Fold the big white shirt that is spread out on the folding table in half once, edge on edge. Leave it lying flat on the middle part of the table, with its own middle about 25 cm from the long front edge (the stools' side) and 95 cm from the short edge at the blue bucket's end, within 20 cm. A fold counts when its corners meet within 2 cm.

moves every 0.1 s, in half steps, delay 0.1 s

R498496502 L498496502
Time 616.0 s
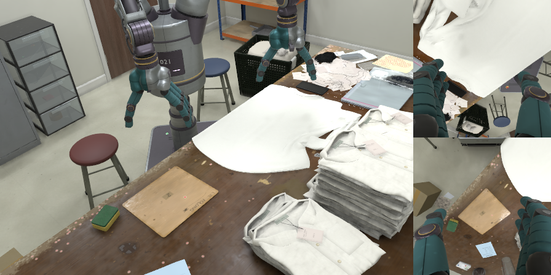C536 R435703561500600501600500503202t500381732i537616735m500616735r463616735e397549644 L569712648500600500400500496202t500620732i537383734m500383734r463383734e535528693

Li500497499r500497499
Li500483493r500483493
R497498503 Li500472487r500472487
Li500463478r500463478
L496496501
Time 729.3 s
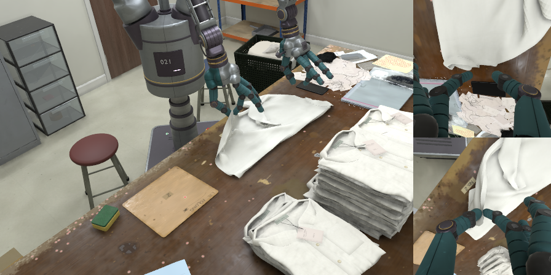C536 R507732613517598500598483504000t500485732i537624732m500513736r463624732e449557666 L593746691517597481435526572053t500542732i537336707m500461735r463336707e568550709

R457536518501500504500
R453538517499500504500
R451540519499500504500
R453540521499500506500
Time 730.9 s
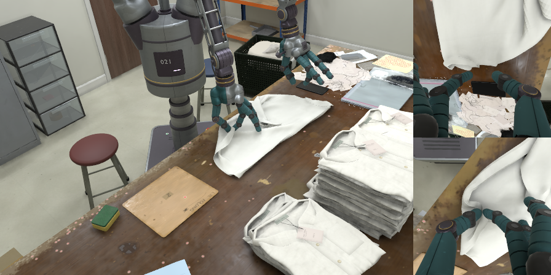C536 R504762624505600500600495504000t500485732i537624732m500512736r463624732e467578671 L593746691517597481435526572053t500542732i537336707m500461735r463336707e568550709

hold
hold
hold
hold
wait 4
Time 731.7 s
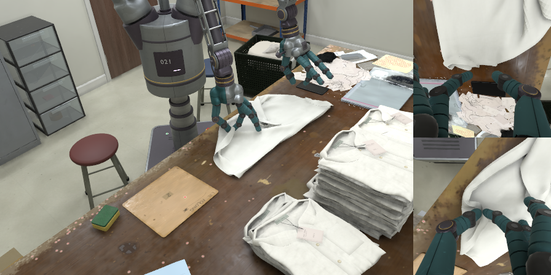C536 R504762624505600500600495504000t500485732i537624732m500512736r463624732e466578670 L593746691517597481435526572053t500542732i537336707m500461735r463336707e568550709

hold
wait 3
R489492505
R481490506
R479496507
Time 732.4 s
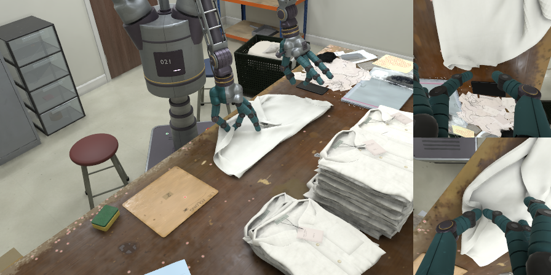C536 R503761625505600500600495504000t500485732i537624732m500512736r463624732e466577670 L593746691517597481435526572053t500542732i537336707m500461735r463336707e568550709

R483506506
R489506505
R495500503
hold
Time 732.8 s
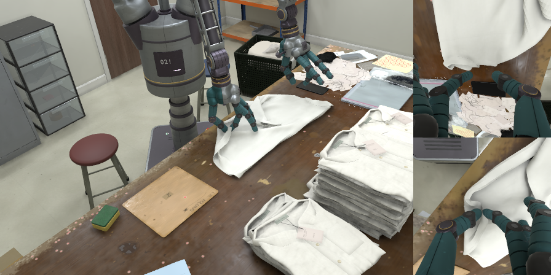C536 R501763625505600500600495504000t500485732i537624732m500512736r463624732e465577669 L593746691517597481435526572053t500542732i537336707m500461735r463336707e568550709

hold
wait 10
R500496502
R502498502t500516492i500506497m500471485r500506498
R504498501t500498497i500520490m500494494r500523488
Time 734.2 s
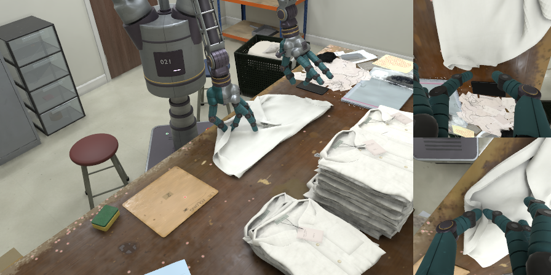C536 R501762625505600500600495504000t500485732i537625732m500512736r463626731e465577669 L593746691517597481435526572053t500542732i537336707m500461735r463336707e568550709

R502496502t500482500i500533480m500516498r500528483
R502496502t500479501m500522500r500531478
R503496503t500478502i500520485m500524502r500520485
R503496503t500489501i500512491m500512501
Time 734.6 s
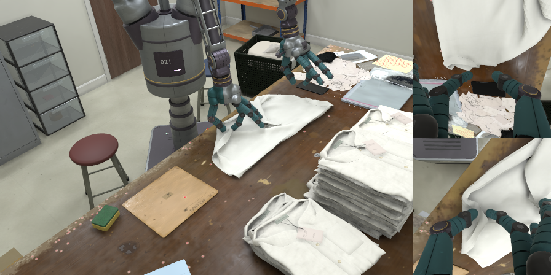C536 R502762625505600500600495504029t500470732i537655714m500527734r463656713e465577669 L593746691517597481435526572053t500542732i537336707m500461735r463336707e568550709

R502494502t500496500m500503500r500505496
R500492502
R498488502t500501500
R498484502
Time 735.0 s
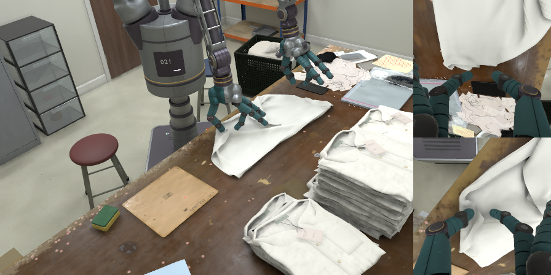C536 R503762625505600500600495504043t500463732i537665706m500534735r463664707e466577670 L593746691517597481435526572053t500542732i537336707m500461735r463336707e568550709

R498480502
R498480502
R498482500
R498488500
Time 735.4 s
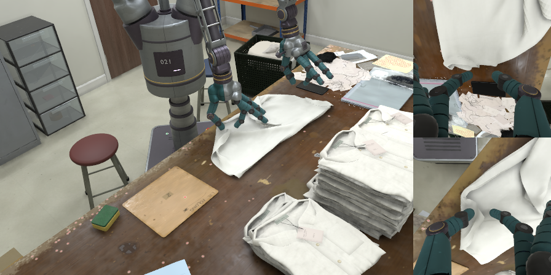C536 R503759626505600500600495504042t500464732i537665706m500534735r463664706e465574671 L593746691517597481435526572053t500542732i537336707m500461735r463336707e568550709

hold
hold
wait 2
L498512492
L500526480
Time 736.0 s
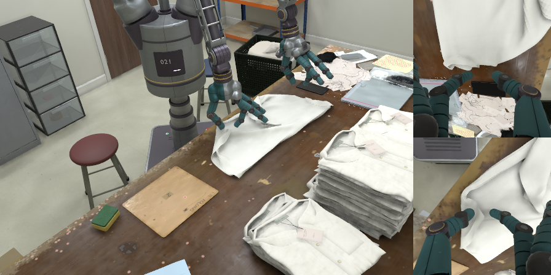C536 R503758625505600500600495504042t500464732i537665706m500534735r463664706e465574671 L593746691517597481435526572053t500542732i537336707m500461735r463336707e568550709

L500540471
L500542471
L499542478
L497540486
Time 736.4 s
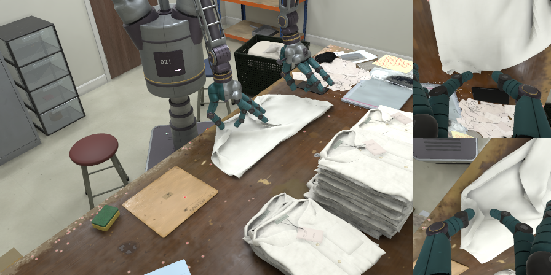C536 R503758625505600500600495504042t500464732i537665706m500534735r463664706e465574671 L594754686517597481435526572053t500542732i537336707m500461735r463336707e571558702

L497532495
R498496502 L497522497
L498508500
hold
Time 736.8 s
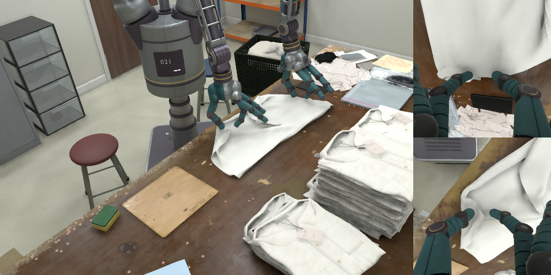C536 R503758626505600500600495504042t500464732i537665706m500534735r463664706e465573671 L594762684517597481435525572052t500541732i537336707m500461735r463336707e573565697

L496502499
L491500498
L485500497
L481500498
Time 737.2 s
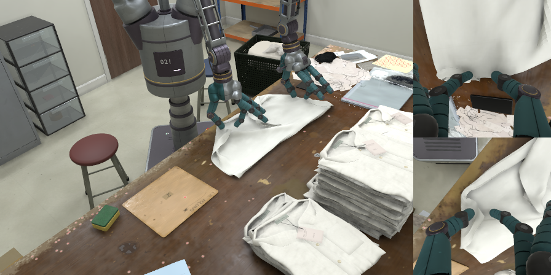C536 R503758626505600500600495504042t500464732i537665706m500534735r463664706e465574671 L593762684517597481435525572051t500540731i537336707m500461735r463336707e573566697

L477500499
L477500497t500503501
L477500497t500504501
L479500497
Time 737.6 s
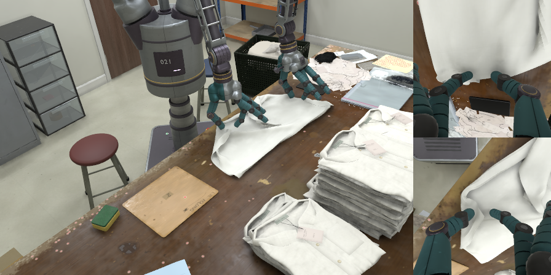C536 R503758626505600500600495504042t500464732i537665706m500534735r463664706e465574671 L590762683517597481435526572050t500539731i537336707m500461735r463336707e572566694

L479500499t500505502
L484500500
L486500501t500506502
hold
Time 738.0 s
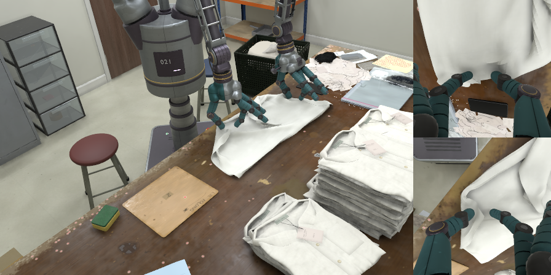C536 R503758626505600500600495504042t500464732i537665706m500534735r463664706e465574671 L586762682517597481435526572050t500540732i537336707m500461735r463336707e570566692

L492502502t500506501
hold
Lt500507501
hold
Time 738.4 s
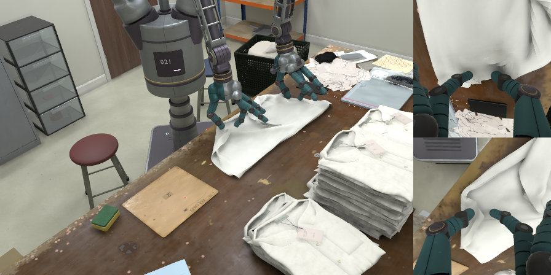C536 R503758626505600500600495504042t500464732i537665706m500534735r463664706e465574671 L586762682517597481435526572051t500541731i537336707m500461735r463336707e570566691

L497498503
L495484505
L492470508t500506502
L481460515
L466460522t500498500
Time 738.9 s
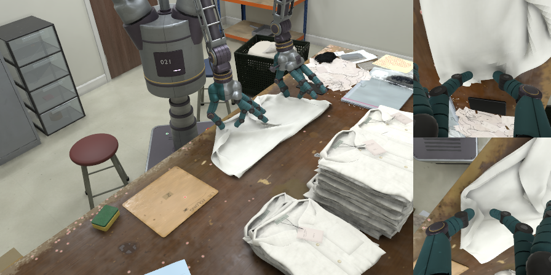C536 R503758625505600500600495504042t500464732i537665706m500534735r463664706e465574671 L585758682517597481435526572057t500546733i537336707m500461735r463336707e569563692

L453474529t500495499
L447490530
L451498529
L462500523
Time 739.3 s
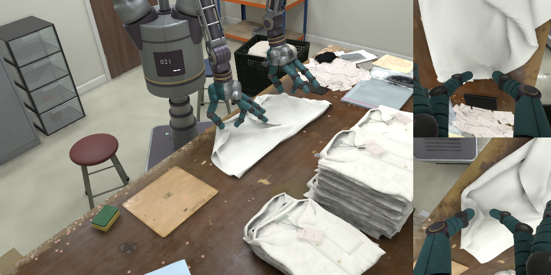C536 R503758626505600500600495504042t500464732i537665706m500534735r463664706e465574671 L576754688518596480435526572053t500543732i537336707m500461735r463336707e567559693

L476498514
hold
hold
hold
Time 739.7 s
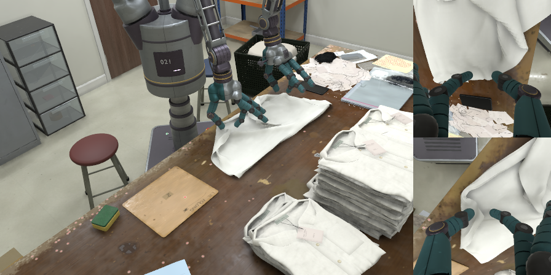C536 R503758626505600500600495504042t500464732i537665706m500534735r463664706e465574671 L572754690518596480435527572053t500542732i537336707m500461735r463336707e567560691

L515494495502508502500t500496500m500503500
L532494489505516503500t500491500m500509500
L551492482505524503500t500487500m500512500
L561492478505528503500t500488500m500512500
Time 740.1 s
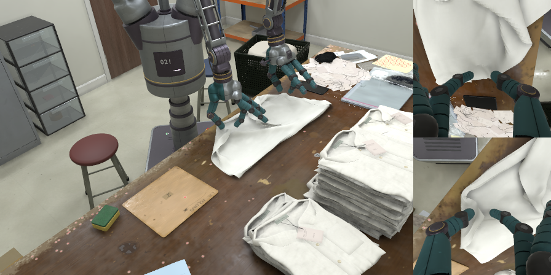C536 R503758625505600500600495504042t500464732i537665706m500534735r463664706e465574671 L576754688515597481441524577043t500537732i537336707m500466735r463336707e567559693

L568490476507530503500t500494498i500502502m500508497r500502502
L568490476507530505500t500498500i500499500m500502500r500499500
L561490478505528503500t500497499i500500501m500504499r500500501
L555492481504524501500t500490497i500506505m500514496r500505504
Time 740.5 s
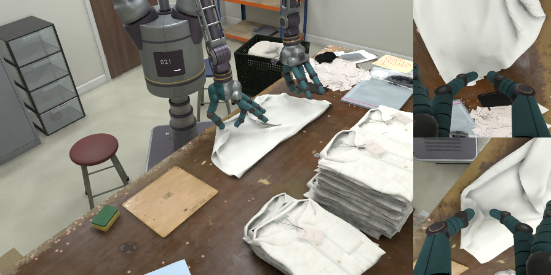C536 R503758625505600500600495504042t500464732i537665706m500534735r463664706e465573671 L590753683508598484459517589025t500529731i537335706m500475734r463336707e570556702

L551494482502524502500t500500501i500501500m500499500r500500499
L553500480502526502500t500494498i500503502m500508497r500503502
L557502481502528500500t500503502i500496496m500493503r500496497
L552506478502526500500e539546555
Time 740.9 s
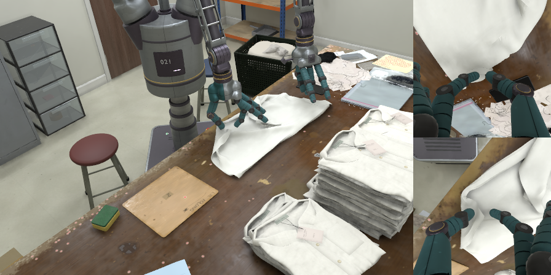C536 R503758626505600500600495504042t500464732i537665706m500534735r463664706e465573671 L601753679503599488476513596014t500524731i537339709m500482732r463339709e577559717

L545508480500524500500e534548540
R498496500 L533508484500520500500e527542527
L523506491500514498500i500499500
L512500497
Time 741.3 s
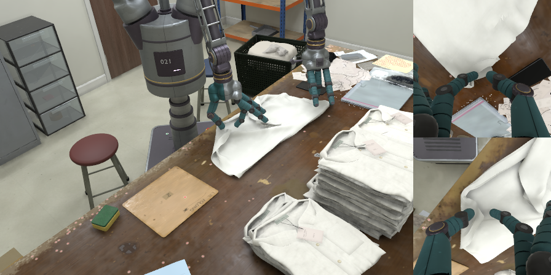C536 R503758625505600500600495504042t500464732i537665706m500534735r463664706e465573671 L609756675500599490493510599021t500526732i537336706m500477734r463336707e584568727

L502498500498502498500
L498496500
hold
R498498502
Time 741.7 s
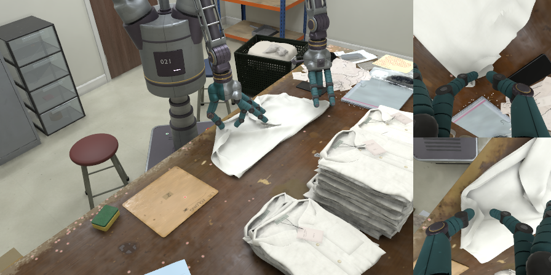C536 R503758625505600500600495504042t500464732i537665706m500534735r463664706e465573671 L611756674500599489495511599021t500526732i537336706m500477734r463336707e584569728

hold
L498502500
L497514497
L499524494
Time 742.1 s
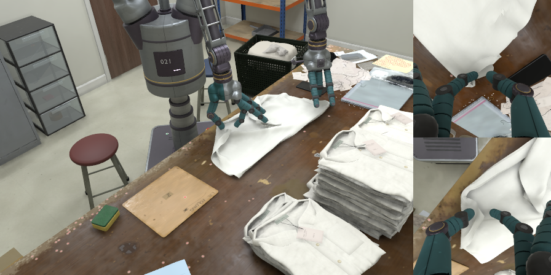C536 R503758625505600500600495504042t500464732i537665706m500534735r463664706e465573671 L611757674500599489495511599021t500526732i537336707m500477734r463336707e584569727

L499528494
L499526496
L498522498
L498510500
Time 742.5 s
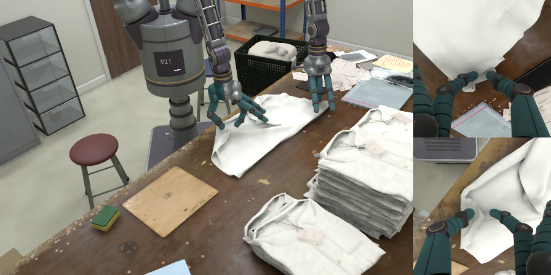C536 R503758625505600500600495504042t500464732i537665706m500534735r463664706e465573671 L611763673500599489495511599021t500526732i537336707m500477734r463336707e586575724

L496502501
Re510510506
L496502501t500502501
hold
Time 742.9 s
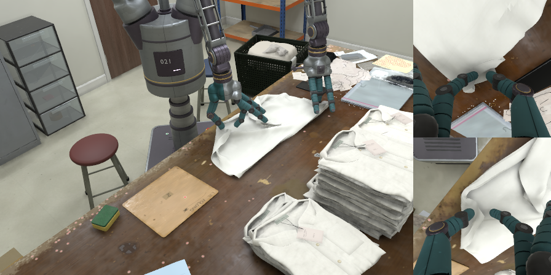C536 R503758626505600500600495504042t500464732i537665706m500534735r463664706e465574671 L611764673500599490495510599020t500525731i537336707m500477734r463336707e586575723

hold
L500502498502492500500t500509501m500493501
L501502496504484499500t500516501m500485501
R498496500 L503502493504480501500t500525500m500478500
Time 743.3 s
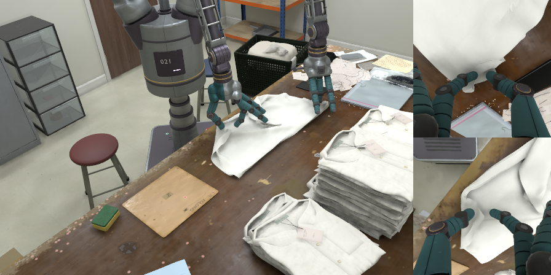C536 R503758626505600500600495504042t500464732i537665706m500534735r463664706e465574671 L611764672501600491491509599025t500527731i537336707m500474735r463336707e586575722

L502502498504480501500t500525500m500479499
L502502502502480500500t500522500m500484499
L502500500500482498500t500516501m500490500
L502500502500484500500t500499500i500501501m500505499r500501501
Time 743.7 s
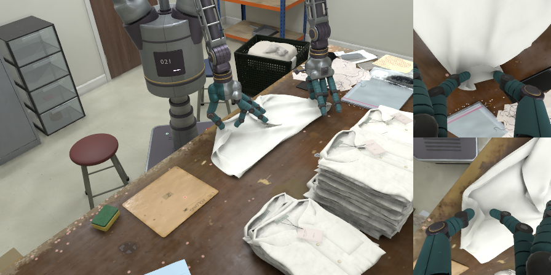C536 R503758625505600500600495504042t500464732i537665706m500534735r463664706e465573671 L612764671502600494475506597069t500549730i537336707m500452733r463336707e585575716

L502500498500486500500t500485499i500505505m500521497r500505505
L503500497500488500500t500475496i500510509m500533492r500510508
L503500495500488500500t500476495i500512510m500531491r500512510
L503498497500488500500t500482496i500510508m500520494r500510508
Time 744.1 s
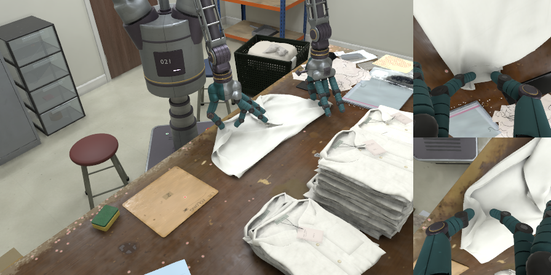C536 R503758625505600500600495504042t500464732i537665706m500534735r463664706e465573671 L613765670502600495468506594029t500534729i537342712m500477729r463343713e584575714

R498496502 L503496497500490498500t500492499i500510508m500504501r500510507
L502494498500494498500t500499502i500510507m500494505r500511507
L500494498500496500500t500502503i500510506m500491506r500511507
Lt500503504m500492505r500511507
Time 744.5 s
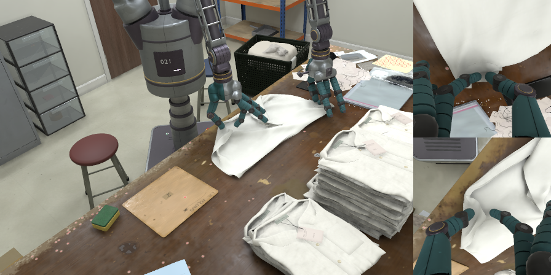C536 R503758625505600500600495504042t500464732i537665706m500534735r463664706e465573671 L614765670502600495461505592011t500524727i537355722m500485729r463356722e584576713

Lt500503503i500505503m500494504r500510506
Li500504502m500495502r500504502
Lt500501501i500501500r500497498
Lt500501501i500496497m500498501r500491494
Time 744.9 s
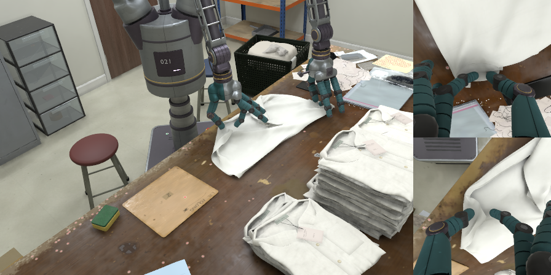C536 R503758626505600500600495504042t500464732i537665706m500534735r463664706e465573671 L614764669502600495461505592020t500526730i537363726m500478733r463366728e584576713

Li500490493m500498501r500488492
Lt500502501i500490493m500498501r500489493
L498494500t500507501i500488492m500494501r500488492
L498490500t500513501i500486490m500488501r500485489
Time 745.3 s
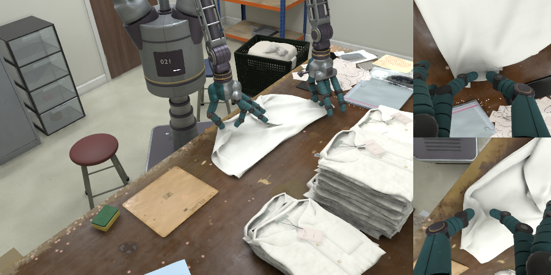C536 R503758626505600500600495504042t500464732i537665706m500534735r463664706e465573671 L614764669502600495461505592021t500525730i537353720m500476733r463353720e584576713

L498486502t500515501i500486489m500486501r500485488
L497480503i500489491m500488501
L498470500m500491501
L494458501m500496500
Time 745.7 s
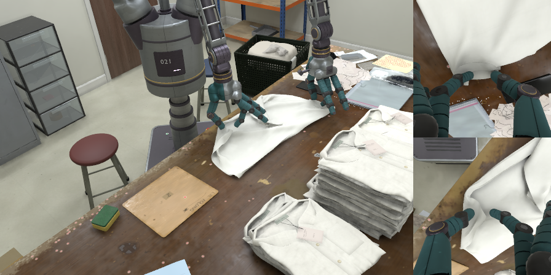C536 R503758626505600500600495504042t500464732i537665706m500534735r463664706e465573671 L614762670502600495461505592049t500540732i537338708m500462735r463337708e583574713

L489446507m500499500
L471448517498494498500m500501500
L445464531493486495500
L423486542490482494500m500501500
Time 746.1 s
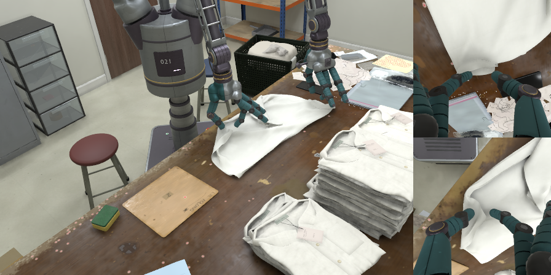C536 R503758626505600500600495504042t500464732i537665706m500534735r463664706e465573671 L611752671503600493458507591053t500541732i537336706m500460735r463336707e580565715

L420500545490482494500m500501500
L425504539493484495500
L425504539493484497500
L416506546493482497500e471504435
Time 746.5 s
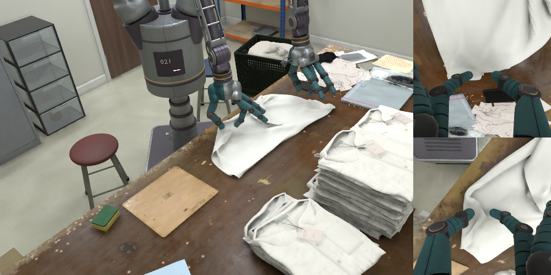C536 R503758625505600500600495504042t500464732i537665706m500534735r463664706e465574671 L596752679510598486448517583052t500541732i537336706m500461735r463336707e571556704

L416506548493480495500e478514439
L424506544495482495500e487520450
L438504534497486497500
L452504525498490498500
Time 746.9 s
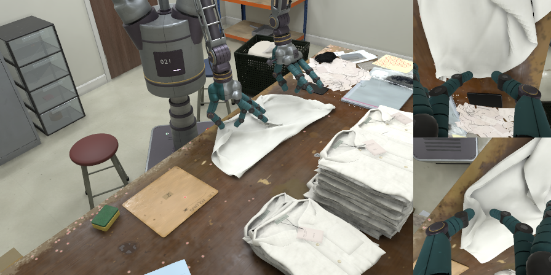C536 R503758626505600500600495504042t500464732i537665706m500534735r463664706e465573672 L581753688516597481438525574052t500541732i537336707m500461735r463336707e566557693

L469502517
L485500507500498500500
hold
hold
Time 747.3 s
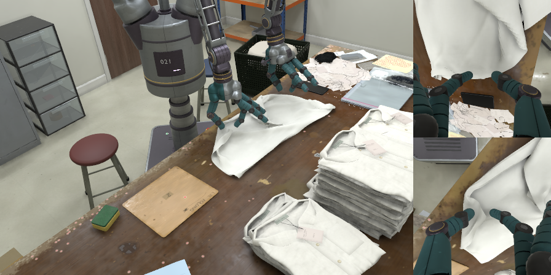C536 R503758626505600500600495504042t500464732i537665706m500534735r463664706e465574672 L576754691518596480435527571052t500541732i537336707m500461735r463336707e566560689

hold
L503508503
L510520506
L510528506
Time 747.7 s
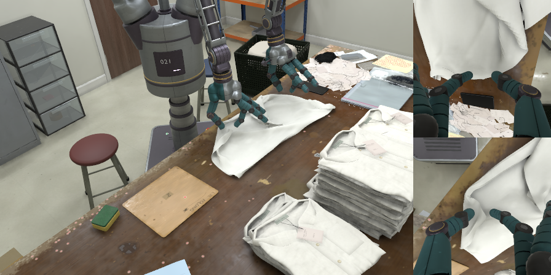C536 R503758626505600500600495504042t500464732i537665706m500534735r463664706e465574672 L577755691518597481435526571052t500541732i537336707m500461735r463336707e566561689

L509530504
L505524503
L500516502
L498504502
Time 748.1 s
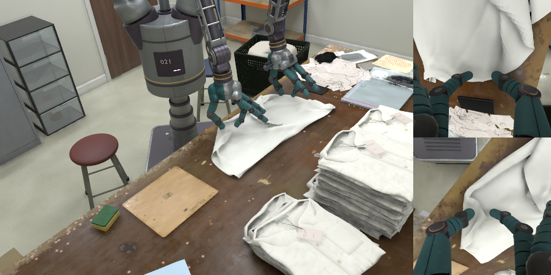C536 R503758625505600500600495504042t500464732i537665706m500534735r463664706e465574672 L578762691517597481435526571051t500541731i537336707m500461735r463336707e569568688

L500502500
L502502500t500502501
L505500497
L509500494t500503502
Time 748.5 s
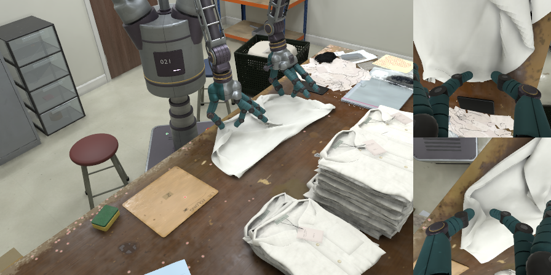C536 R503758626505600500600495504042t500464732i537665706m500534735r463664706e465574672 L579762691517597481435525572050t500540731i537336707m500461735r463336707e570568688

L510500492
L512500489t500503502
L514502489
L514502491
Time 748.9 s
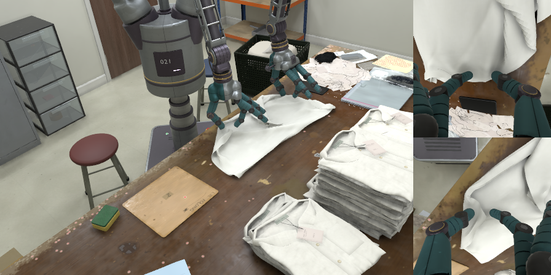C536 R503758626505600500600495504042t500464732i537665706m500534735r463664706e465574672 L581762690517597482435525572052t500541732i537336707m500461735r463336707e569567688

L512502491
L509502494
L505502495
hold
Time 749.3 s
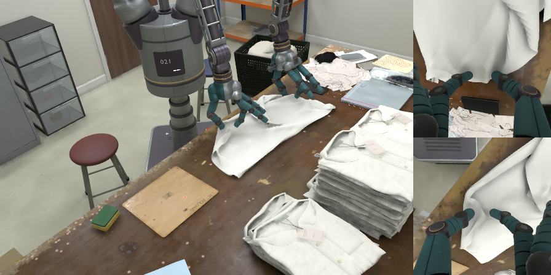C536 R503758626505600500600495504042t500464732i537665706m500534735r463664706e465574672 L583762688516597482435524572052t500541732i537336707m500461735r463336707e569567689

hold
Lt500502501
hold
R498494502 L502502500
R498478502 L502490500t500502500
R502458502 L502476500
R518438498500496500500 L502458500t500502500
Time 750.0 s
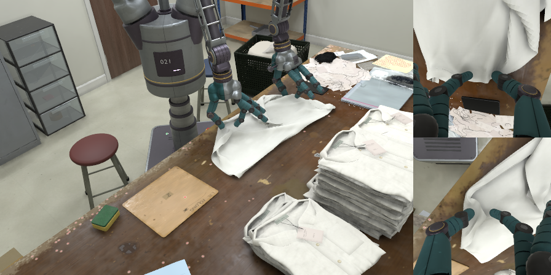C536 R503757626505600500600495504042t500464732i537665706m500534735r463664706e465573672 L583761688517597482435525572053t500542732i537336707m500461735r463336707e569566689

R538432496500488500500 L504444499t500499500
R566444493500478500500 L524440490
R590464488498472502500e534528525 L544448484
R604480487498468502500e542548521 L561460478
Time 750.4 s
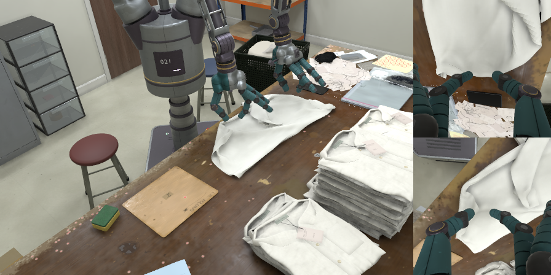C536 R510745624506600500599494512042t500464732i537665706m500534735r463664706e465566676 L585752687518596481435526571053t500543732i537336707m500461735r463336707e566557694

R608484486498468500500e538554514 L568470476
R599484486498470498500 L565476477
R590484488497472497500 L555478481
R572488492497478497500 L540482487
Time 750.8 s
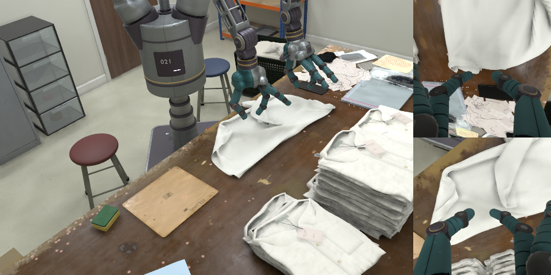C536 R531741621504600501594496534042t500464732i537665706m500534735r463664706e472576679 L598746682517597481435525572053t500542732i537336707m500461735r463336707e566551702

R554490494497484497500 L530486489
R528494498497492495500 L515490495
R508496500
R498496502499500496500
